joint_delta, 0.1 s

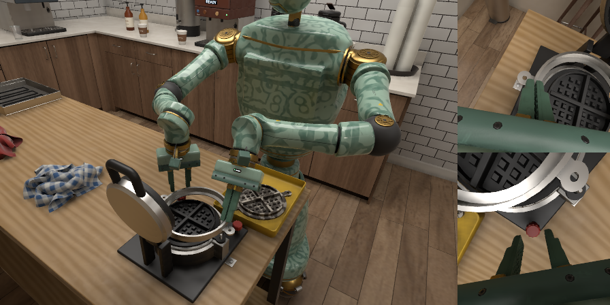R joints 72 16 -62 78 105 -128 -132, 556 -97 79, 0 0 -100, 76 -65 0, 33. L joints 86 24 -87 94 68 -99 -64, 624 103 126, 64 11 -76, 20 -98 2, 2. Torso joints 290. Base. Camera 1044 348 604, -73 -43 -53, -53 85 4

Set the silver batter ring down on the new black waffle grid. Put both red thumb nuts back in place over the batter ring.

R500500500500500500501500 L497472498478494501507498
